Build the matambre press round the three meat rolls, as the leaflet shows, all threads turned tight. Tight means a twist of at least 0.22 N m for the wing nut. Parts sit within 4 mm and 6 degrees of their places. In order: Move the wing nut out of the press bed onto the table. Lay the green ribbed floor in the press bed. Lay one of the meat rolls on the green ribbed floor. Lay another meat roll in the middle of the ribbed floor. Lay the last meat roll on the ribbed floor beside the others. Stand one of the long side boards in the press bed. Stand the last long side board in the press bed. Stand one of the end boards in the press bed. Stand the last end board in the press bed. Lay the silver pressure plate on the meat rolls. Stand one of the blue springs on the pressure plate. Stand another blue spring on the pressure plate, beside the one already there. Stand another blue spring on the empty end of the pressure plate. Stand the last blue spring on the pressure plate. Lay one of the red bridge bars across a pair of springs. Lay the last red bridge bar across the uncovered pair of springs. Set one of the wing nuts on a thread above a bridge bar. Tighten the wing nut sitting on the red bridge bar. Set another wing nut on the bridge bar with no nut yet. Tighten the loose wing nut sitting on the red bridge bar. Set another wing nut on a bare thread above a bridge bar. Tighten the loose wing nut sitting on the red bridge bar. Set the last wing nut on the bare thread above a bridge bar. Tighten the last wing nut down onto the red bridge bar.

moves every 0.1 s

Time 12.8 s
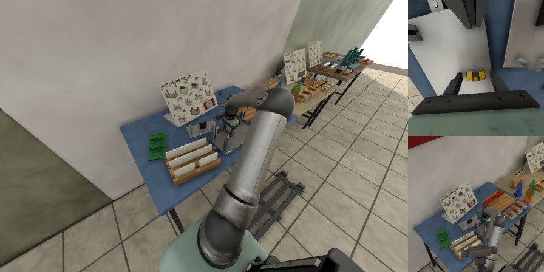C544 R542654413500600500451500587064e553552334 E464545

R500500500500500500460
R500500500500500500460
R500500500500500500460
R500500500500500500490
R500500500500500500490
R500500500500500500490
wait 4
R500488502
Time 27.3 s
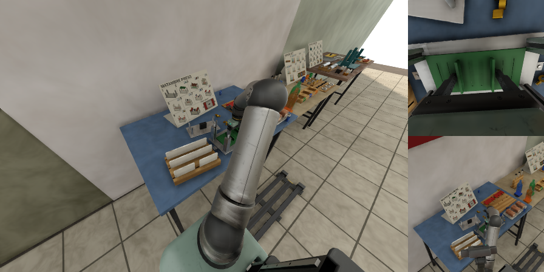C544 R551650407500600500580500560092e543544331 E464545

R487468489
R476471478499500499500
R467476471498501499500
R463481467497501499500
R462484466497500498500
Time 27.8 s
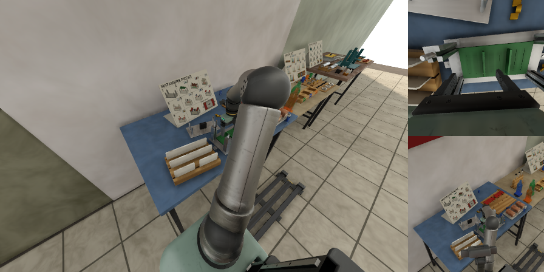C544 R537636395502600498581500559092e533533318 E464545

R461484466
R462484466498500499500
R462484466497500499500
R462484467497500499500
R462484466497500499500
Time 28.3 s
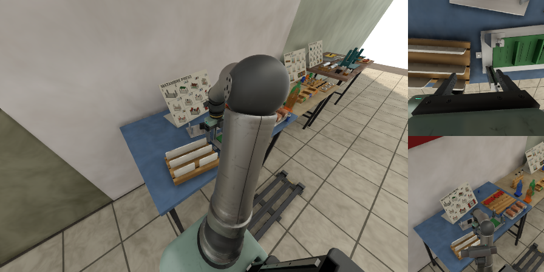C544 R516627377504600494581500559092e522524302 E464545

R462483466497500498500
R461483466
R461484466498500499500
R463484467497500499500
R465485470497500499500
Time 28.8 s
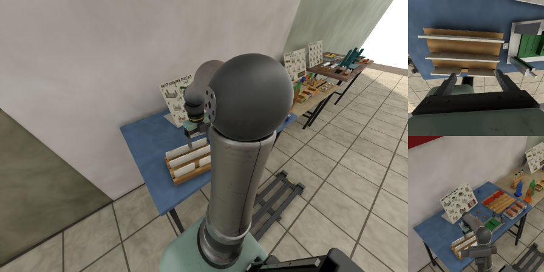C544 R495618358508599490581500559092e514520286 E464545

R469487473498500499500
R478491480
R487495488499500500500
R493497495
hold
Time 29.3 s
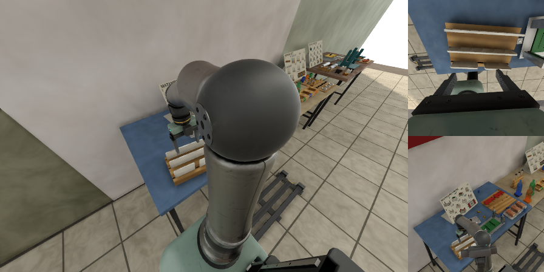C544 R484613349509599488581500559092e512520279 E464545

hold
hold
hold
hold
B500497500
B500490500
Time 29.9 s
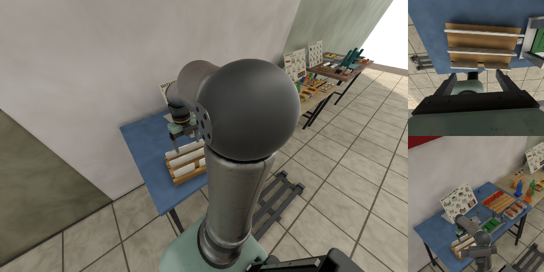C544 R484613349509599488581500559092e512520279 E464545

B500483500
B500476500
B501470501
B501464501
B500458501
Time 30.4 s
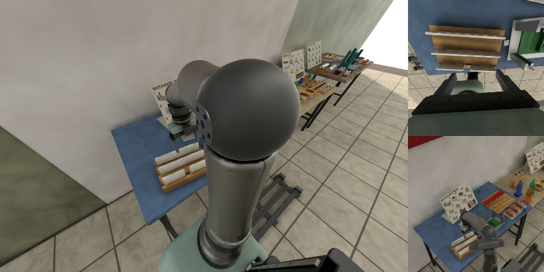C544 R484613349509599488581500559092e510520278 E464545

B500452501
B500447501
B500443500
B501440500
B501436501
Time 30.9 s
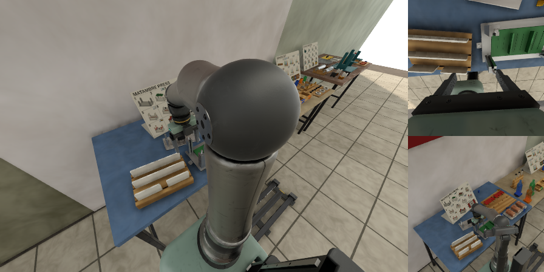C544 R484613349509599488581500559092e509520277 E464545

B500433502
B500431501
B500429501
B500429501
B500429501
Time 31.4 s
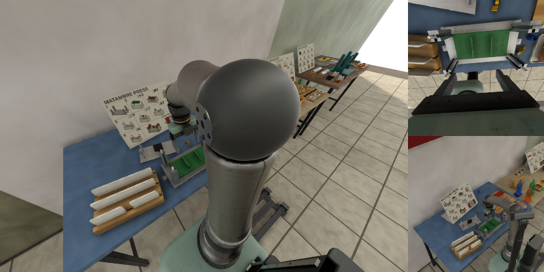C544 R484613349509599488581500559092e509520277 E464545

B500429501
B500430501
B500432501
B500435501
B500438501
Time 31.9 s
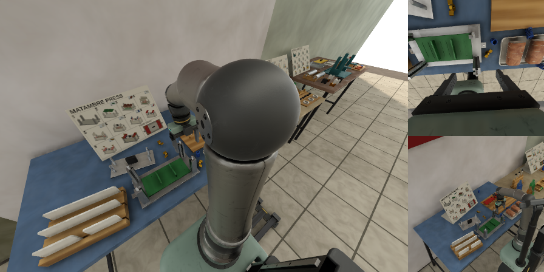C544 R484613349508599488581500559092e509520277 E464545

B500442501
B500446501
B500451501
B499456501
B499462500
